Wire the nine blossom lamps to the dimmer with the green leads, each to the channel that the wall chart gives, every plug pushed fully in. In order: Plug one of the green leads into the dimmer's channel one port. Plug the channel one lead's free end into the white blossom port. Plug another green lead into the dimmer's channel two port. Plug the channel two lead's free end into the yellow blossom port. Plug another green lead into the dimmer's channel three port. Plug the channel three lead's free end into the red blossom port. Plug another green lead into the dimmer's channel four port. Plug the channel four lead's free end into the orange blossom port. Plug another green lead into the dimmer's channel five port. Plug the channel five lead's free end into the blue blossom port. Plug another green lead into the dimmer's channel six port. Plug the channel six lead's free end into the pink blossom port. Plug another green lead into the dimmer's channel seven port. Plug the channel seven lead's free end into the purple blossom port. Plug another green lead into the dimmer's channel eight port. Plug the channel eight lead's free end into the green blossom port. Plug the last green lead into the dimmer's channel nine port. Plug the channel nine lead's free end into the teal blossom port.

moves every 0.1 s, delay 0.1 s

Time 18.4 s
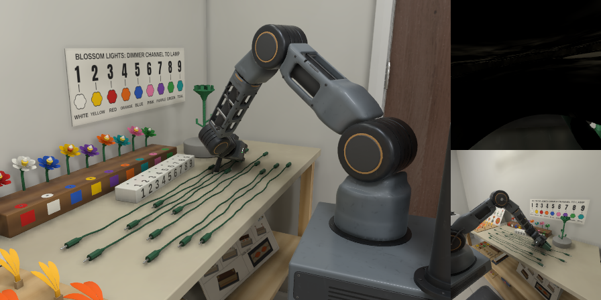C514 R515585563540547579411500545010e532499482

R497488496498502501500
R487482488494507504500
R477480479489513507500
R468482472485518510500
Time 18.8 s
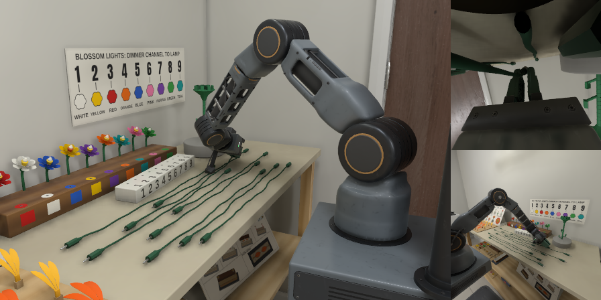C514 R510579558545556570416499554010e532496478

R462486466482520513500
R459489462482521515500
R460489461484521516500
R461490462485521518500
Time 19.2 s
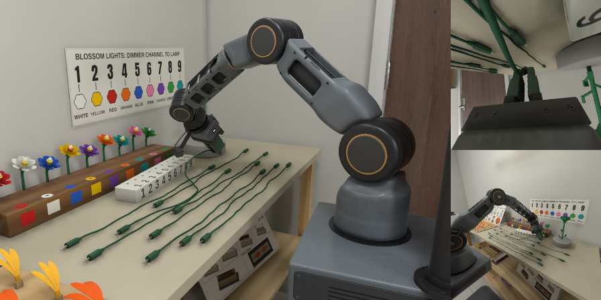C514 R494573543547579540436499577010e528497474

R463490462486521519500
R463491461488521520500
R464491461490521520500
R465491460491521521500
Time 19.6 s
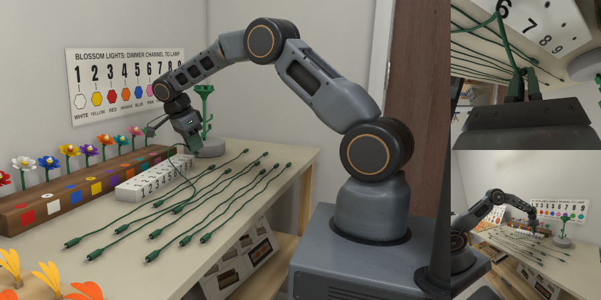C514 R478569527529595513462499592010e526496471

R465491460493521521500
R466492460495521522500
R466492459496521522500
R467492458498521522500
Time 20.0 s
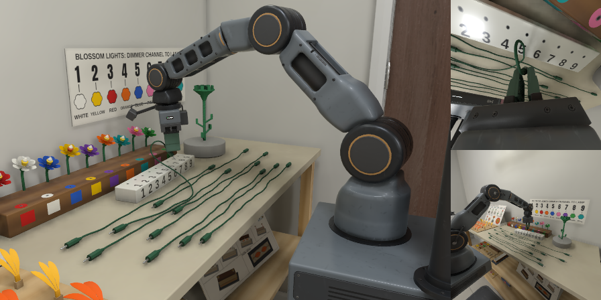C514 R464566510500600501492499600010e529489465

R467493457500521523500
R468495457501521523500
R469497458503521522500
R473505463504519519500
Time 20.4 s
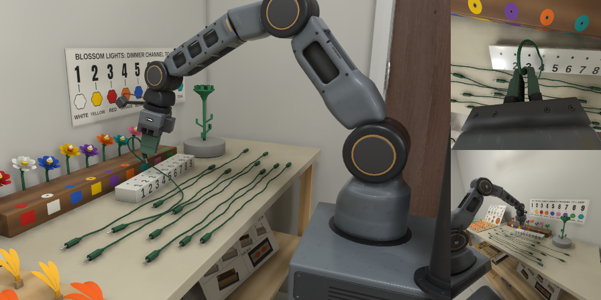C514 R450564492468595508522499597010e534482454

R480512471504514515500
R489514484502508509500
R496512493501503504500
R499508498
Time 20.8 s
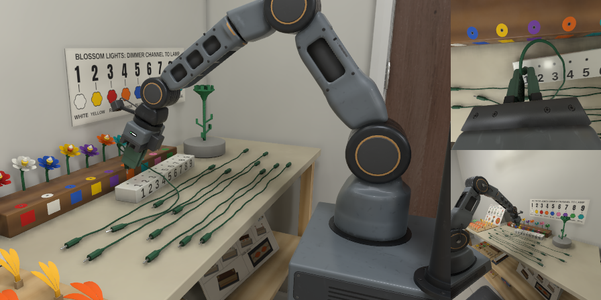C514 R444569484456588516536500593010e533481450

hold
R500501500
hold
hold
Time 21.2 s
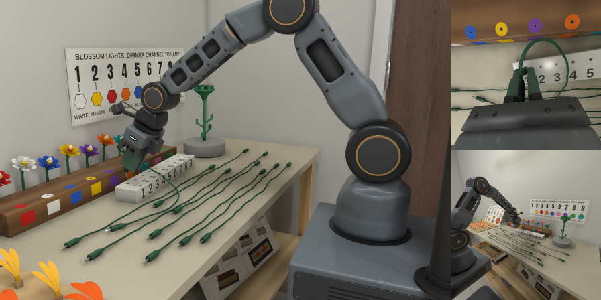C514 R444570484456588517535500593010e532481450

hold
hold
hold
hold
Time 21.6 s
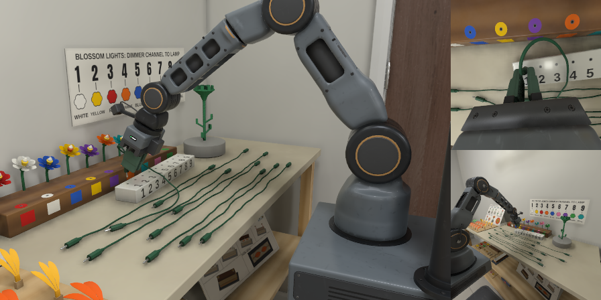C514 R444570484456588517535500594010e532481450

hold
R500500499
R502501498500501501500
R503502497
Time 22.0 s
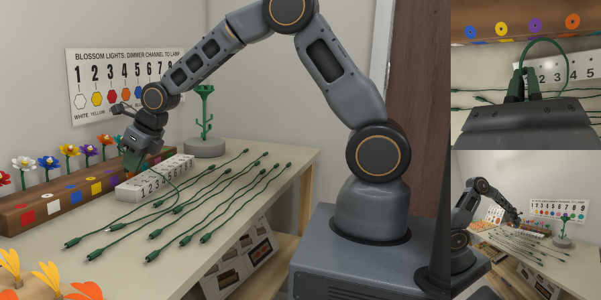C514 R444570483456588517536500593010e533481450

R502502498
R500503500
R499504500
R500504499
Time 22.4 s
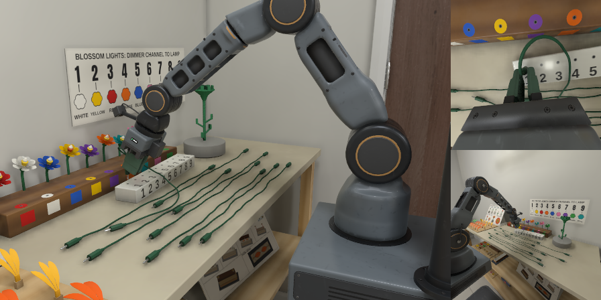C514 R444571483456588517536500593010e532481450

R501505499
R501505499
R500506500
R500506500
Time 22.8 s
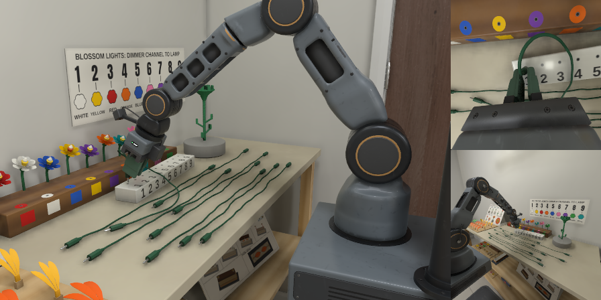C514 R445574483456588517536500593010e532482450

R500505500
R501505500
R501507500
R501507500
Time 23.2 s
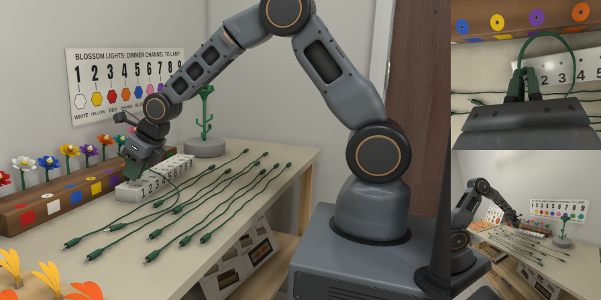C514 R444575483455588517536500593010e531483450

R501507500
R501507500
R501509500500500499500
R501510500
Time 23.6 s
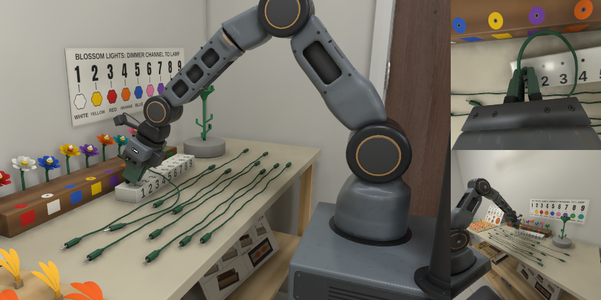C514 R444577483455587517536500593010e530483451

hold
hold
hold
hold
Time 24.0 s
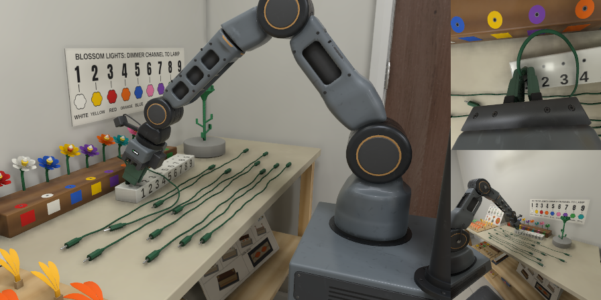C514 R444577483454587518536500593010e530483451

hold
R501504500
R501501500499500498514
R501501500500500498510
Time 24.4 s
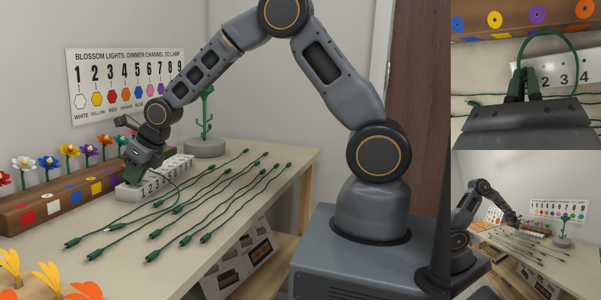C514 R444577483455587517536500593010e530483451

hold
hold
hold
hold
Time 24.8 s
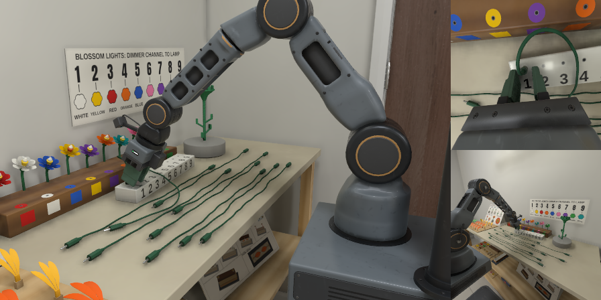C514 R445578483456588518536500593020e530483451

hold
hold
R502493499
R505485497499501500500
R509470494498504498500
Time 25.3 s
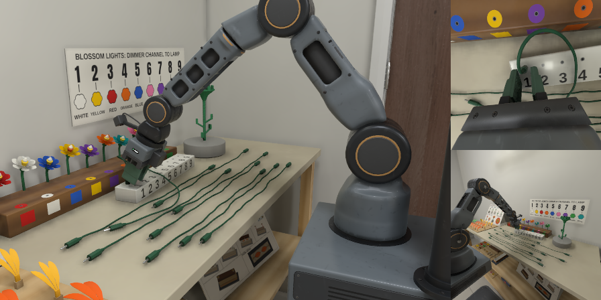C514 R446575482456588517537500593020e532482450

R510457491497507494500
R509448487495514489500
R508449484492521485500
R506459480488527482500
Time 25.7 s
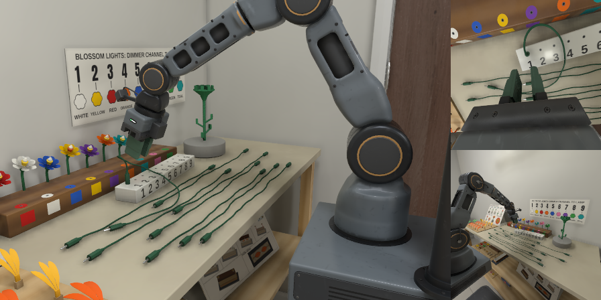C514 R450555477472594517554501584020e539477445

R505473478485530481500
R503490478482532482500
R502501479480532485500
R502509480478532487500
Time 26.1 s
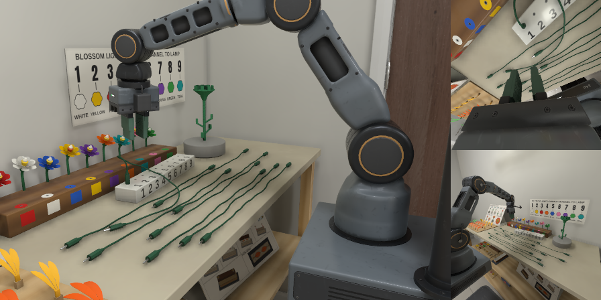C514 R451548468500600499586501551020e531482446

R502515480476532490500
R502519482476531493500
R502521482475531495500
R502522484475531498500
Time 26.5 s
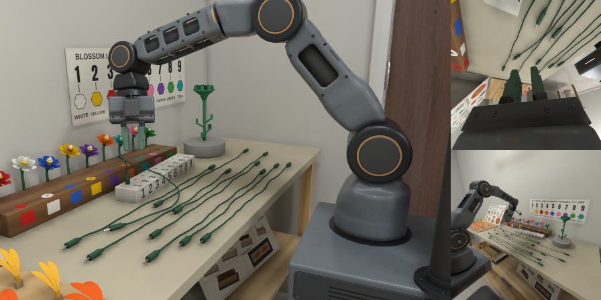C514 R452556459502593463600500507020e527486451

R502524485475531501500
R503524486476531505500
R503523487478531507500
R505522488479530509500
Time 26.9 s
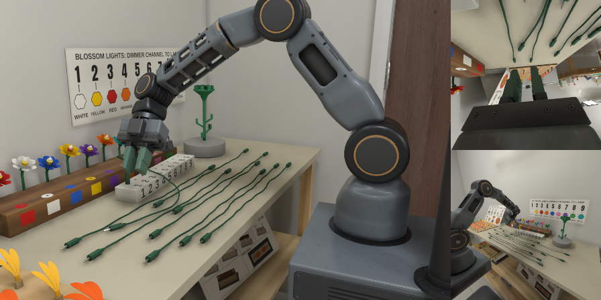C514 R453566453474574437593500462020e530484454

R505521489480529511500
R505519491484526511500
R505516494488521509500
R503514497493514506500
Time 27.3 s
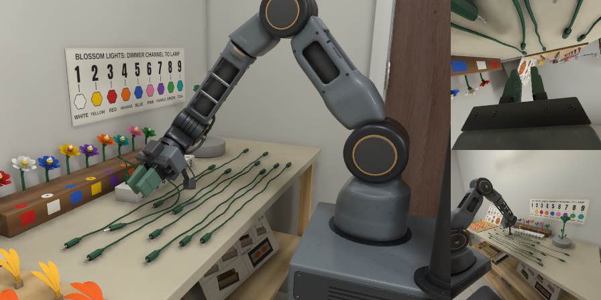C514 R455574448441551438573500431020e532483456

R501511499497507504500
R500507499
hold
R500501500499500500500
